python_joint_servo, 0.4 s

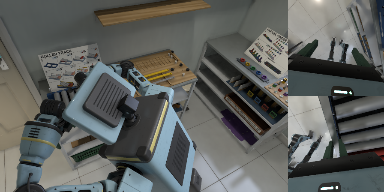R joints 119 43 -77 102 -91 100 14, 527 -214 870, 0 0 -100, 70 -71 0, 17. L joints 155 34 -85 108 -58 102 -101, 413 129 1066, 0 0 -100, 0 -100 0, 110. Torso joints 307. Base. Camera -20 454 1880, 16 -64 -75, -95 -31 7
right.servo_j([2.072, 0.748, -1.347, 1.780, -1.595, 1.746, 0.244])
right.gripper.move(0.017)
left.servo_j([2.697, 0.599, -1.487, 1.889, -1.012, 1.782, -1.769])
left.gripper.move(0.110)
torso.move(0.307)
base.move(0.000, 0.000, 0.000)

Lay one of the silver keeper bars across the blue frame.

right.servo_j([2.071, 0.741, -1.348, 1.770, -1.598, 1.746, 0.249])
right.gripper.move(0.008)
